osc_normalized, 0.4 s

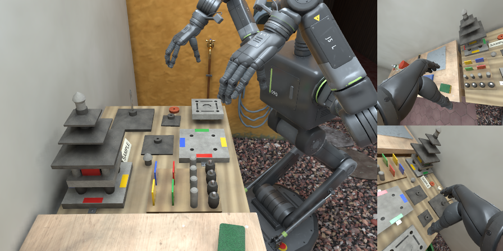R 414 -220 300, 0 0 -100, 100 0 0, 96, tips 15 -12 123, 21 106 124, 4 106 125, -13 107 122, -28 104 102. L 478 229 400, 1 1 -100, -100 0 -1, 96, tips 15 12 123, 21 -106 124, 4 -106 125, -13 -107 122, -28 -104 102. Base. Camera 857 696 700, -37 -74 -56, -89 45 0

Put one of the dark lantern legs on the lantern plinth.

[0.010, 0.033, 0.003, -0.005, 0.004, 0.000, -1.00, 0.000, 0.000, 0.000, 0.000, 0.000, 0.000, 0.000, 0.000, 0.000, 0.000, 0.000, 0.000, 0.000, 0.000, 0.000, 0.011, 0.036, -0.011, -0.005, 0.004, 0.000, -1.00, 0.000, 0.000, 0.000, 0.000, 0.000, 0.000, 0.000, 0.000, 0.000, 0.000, 0.000, 0.000, 0.000, 0.000, 0.000, 0.006, -0.001, 0.003]
